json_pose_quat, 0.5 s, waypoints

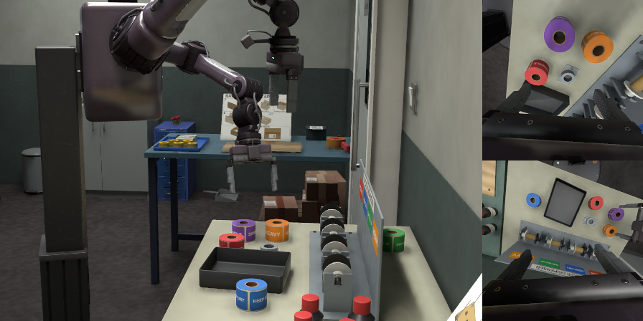R 401 -185 432, 0 2 -100, -3 100 2, 110. L 405 71 165, 0 -34 -94, 100 -1 1, 110. Base. Camera -69 -1638 614, 24 95 -20, 97 -25 0
{"right": {"position": [0.401, -0.185, 0.432], "rotation": [0.001, 0.015, -1.000, -0.008], "gripper": 0.110}, "left": {"position": [0.405, 0.071, 0.165], "rotation": [0.125, 0.699, 0.694, -0.121], "gripper": 0.110}, "base": [0.000, 0.000, 0.000]}

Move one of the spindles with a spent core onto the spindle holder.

{"right": {"position": [0.417, -0.116, 0.373], "rotation": [-0.015, 0.234, -0.957, -0.171]}}
